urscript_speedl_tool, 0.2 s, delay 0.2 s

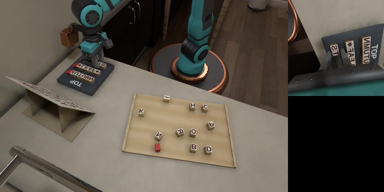R -186 538 601, 0 100 0, -41 0 -91, 30. Camera 1363, 1 79 61, 100 -2 0

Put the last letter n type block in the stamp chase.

speedl(in_tool([0.158, 0.089, -0.042, 0.00, 0.00, 0.09]), a=5)
rq_move(186)
